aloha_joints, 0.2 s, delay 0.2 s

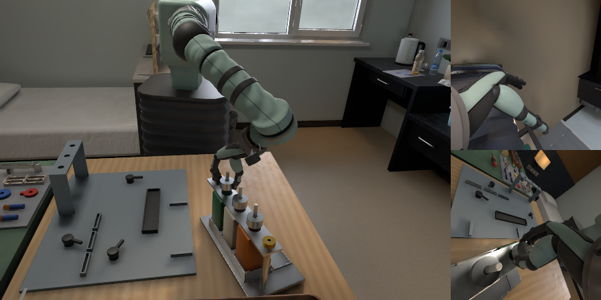R joints 38 92 -73 53 -110 126 -51, 203 -676 1043, 0 -1 -100, -88 48 0, 27, tips 12 18 104, 20 57 105, 5 58 105. L joints -48 27 -19 103 98 -8 71, 145 240 811, 82 -57 -10, -7 -27 96, 81, tips 13 10 103, 18 -89 104, 3 -90 105. Torso joints 395. Base. Camera 246 -1308 1469, -7 88 -47, 99 10 4
[-0.833, 0.474, -0.336, 1.803, 1.709, -0.147, 1.239, 1.00, 0.013, 0.010, 0.103, 0.018, -0.089, 0.104, 0.003, -0.090, 0.105, 0.668, 1.612, -1.282, 0.926, -1.923, 2.198, -0.889, 0.33, 0.012, 0.018, 0.104, 0.020, 0.057, 0.105, 0.005, 0.058, 0.105, 0.395, 0.000, 0.000, 0.000]

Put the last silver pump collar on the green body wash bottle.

[-0.833, 0.474, -0.335, 1.804, 1.710, -0.149, 1.239, 1.00, 0.013, 0.010, 0.103, 0.018, -0.089, 0.104, 0.003, -0.090, 0.105, 0.666, 1.612, -1.281, 0.930, -1.922, 2.196, -0.885, 0.44, 0.012, 0.013, 0.104, 0.020, 0.062, 0.105, 0.005, 0.063, 0.105, 0.395, 0.000, 0.000, 0.000]
